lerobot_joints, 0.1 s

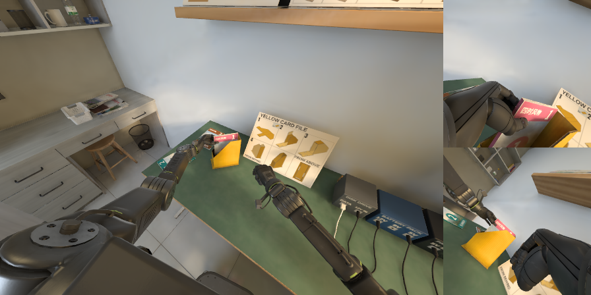R joints 28 25 -55 106 2 -36 37, 527 38 209, 45 34 -83, 66 50 56, 0, tips 18 37 68, 15 40 104, 5 36 62, -9 33 56, -19 32 50. L joints 37 18 3 35 111 -39 -27, 701 291 175, 50 -84 -21, -86 -50 -7, 14, tips 13 -25 104, 18 -52 105, 4 -52 105, -10 -53 102, -23 -54 91. Torso joints 841. Base. Head 22 44. Camera 130 31 734, 66 27 -70, 37 -93 0
{"right_j1.pos": 27.9, "right_j2.pos": 24.8, "right_j3.pos": -55.5, "right_j4.pos": 105.8, "right_j5.pos": 1.9, "right_j6.pos": -35.9, "right_j7.pos": 36.9, "right_grip.pos": 0, "right_thumb_x.pos": 17.9, "right_thumb_y.pos": 36.7, "right_thumb_z.pos": 67.7, "right_index_x.pos": 14.6, "right_index_y.pos": 40.5, "right_index_z.pos": 104.4, "right_middle_x.pos": 4.9, "right_middle_y.pos": 36.4, "right_middle_z.pos": 62.2, "right_ring_x.pos": -8.5, "right_ring_y.pos": 33.5, "right_ring_z.pos": 55.7, "right_little_x.pos": -18.6, "right_little_y.pos": 32.2, "right_little_z.pos": 49.8, "left_j1.pos": 36.7, "left_j2.pos": 17.9, "left_j3.pos": 3.3, "left_j4.pos": 34.9, "left_j5.pos": 110.8, "left_j6.pos": -39.0, "left_j7.pos": -27.0, "left_grip.pos": 18, "left_thumb_x.pos": 12.9, "left_thumb_y.pos": -25.3, "left_thumb_z.pos": 104.2, "left_index_x.pos": 17.5, "left_index_y.pos": -52.4, "left_index_z.pos": 105.1, "left_middle_x.pos": 3.7, "left_middle_y.pos": -52.0, "left_middle_z.pos": 104.6, "left_ring_x.pos": -10.5, "left_ring_y.pos": -52.6, "left_ring_z.pos": 102.2, "left_little_x.pos": -22.9, "left_little_y.pos": -53.7, "left_little_z.pos": 91.4, "t1.pos": 840.6, "forward.pos": 0.0, "left.pos": 0.0, "turn_left.pos": 0.0, "pan.pos": 21.9, "tilt.pos": 44.4}

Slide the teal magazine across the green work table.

{"right_j1.pos": 27.9, "right_j2.pos": 24.8, "right_j3.pos": -55.5, "right_j4.pos": 105.9, "right_j5.pos": 1.9, "right_j6.pos": -36.0, "right_j7.pos": 36.9, "right_grip.pos": 0, "right_thumb_x.pos": 18.0, "right_thumb_y.pos": 37.7, "right_thumb_z.pos": 67.9, "right_index_x.pos": 14.6, "right_index_y.pos": 40.6, "right_index_z.pos": 104.4, "right_middle_x.pos": 4.9, "right_middle_y.pos": 36.2, "right_middle_z.pos": 62.7, "right_ring_x.pos": -8.6, "right_ring_y.pos": 33.5, "right_ring_z.pos": 55.7, "right_little_x.pos": -18.5, "right_little_y.pos": 32.2, "right_little_z.pos": 49.7, "left_j1.pos": 31.4, "left_j2.pos": 21.6, "left_j3.pos": 3.5, "left_j4.pos": 42.5, "left_j5.pos": 110.6, "left_j6.pos": -40.0, "left_j7.pos": -21.7, "left_grip.pos": 18, "left_thumb_x.pos": 13.0, "left_thumb_y.pos": -25.1, "left_thumb_z.pos": 104.0, "left_index_x.pos": 17.5, "left_index_y.pos": -52.8, "left_index_z.pos": 105.2, "left_middle_x.pos": 3.3, "left_middle_y.pos": -52.2, "left_middle_z.pos": 104.6, "left_ring_x.pos": -10.5, "left_ring_y.pos": -52.3, "left_ring_z.pos": 102.3, "left_little_x.pos": -22.8, "left_little_y.pos": -55.0, "left_little_z.pos": 91.4, "t1.pos": 840.6, "forward.pos": 0.0, "left.pos": -0.1, "turn_left.pos": 0.0, "pan.pos": 21.9, "tilt.pos": 44.4}
